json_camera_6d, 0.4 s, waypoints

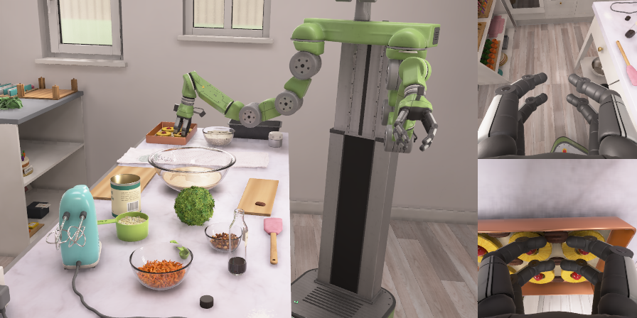R -265 -108 2255, -24 92 31, -11 30 -95, 25, tips 19 -22 131, 18 20 131, -18 11 128, -18 -11 128. L 494 -46 1396, -16 88 -45, -98 -8 18, 31, tips 18 24 147, 18 -23 147, -18 -24 147, -18 23 147. Base. Camera 1519, 3 -95 -30
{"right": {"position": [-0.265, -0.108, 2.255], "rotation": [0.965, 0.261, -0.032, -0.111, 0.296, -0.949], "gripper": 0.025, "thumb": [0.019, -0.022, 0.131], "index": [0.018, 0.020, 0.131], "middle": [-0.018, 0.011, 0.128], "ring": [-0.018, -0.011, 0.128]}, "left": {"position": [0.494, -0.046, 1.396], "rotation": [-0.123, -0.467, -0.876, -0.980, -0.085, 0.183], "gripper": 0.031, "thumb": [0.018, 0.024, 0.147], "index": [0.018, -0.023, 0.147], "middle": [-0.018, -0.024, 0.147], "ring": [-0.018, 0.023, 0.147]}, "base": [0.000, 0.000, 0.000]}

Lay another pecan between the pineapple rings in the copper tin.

{"right": {"position": [-0.264, -0.106, 2.256], "rotation": [0.965, 0.261, -0.032, -0.111, 0.296, -0.949], "gripper": 0.010, "thumb": [0.019, -0.017, 0.129], "index": [0.018, 0.012, 0.127], "middle": [-0.018, 0.011, 0.128], "ring": [-0.018, -0.011, 0.128]}, "left": {"position": [0.494, -0.046, 1.396], "rotation": [-0.122, -0.467, -0.876, -0.980, -0.085, 0.182], "gripper": 0.031, "thumb": [0.018, 0.024, 0.147], "index": [0.018, -0.023, 0.147], "middle": [-0.018, -0.024, 0.147], "ring": [-0.018, 0.024, 0.147]}, "base": [0.000, 0.000, 0.000]}
